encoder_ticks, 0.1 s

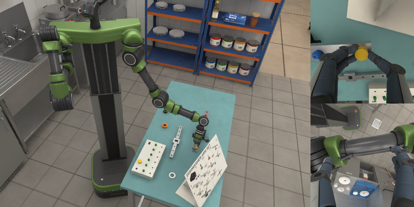R joints -4 81 128 -3 110 2, 253 -201 1659, 0 0 -100, 100 0 0, 126, tips 0 -75 146, 12 74 147, -12 74 147. L joints 59 27 54 39 -87 77, 409 639 948, -1 1 -100, 78 -63 -1, 20, tips 0 19 145, 12 -18 146, -12 -18 146. Torso joints 844. Base. Camera 1488 93 2451, -72 15 -68, 17 98 3
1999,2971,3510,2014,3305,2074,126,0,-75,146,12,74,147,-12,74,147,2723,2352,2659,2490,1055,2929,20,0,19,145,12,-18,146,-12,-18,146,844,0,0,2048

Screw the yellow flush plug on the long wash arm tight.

1999,2972,3510,2015,3304,2074,126,0,-75,146,12,74,147,-12,74,147,2704,2471,2457,2376,898,2564,5,0,6,141,12,-8,143,-12,-9,143,844,0,0,2048
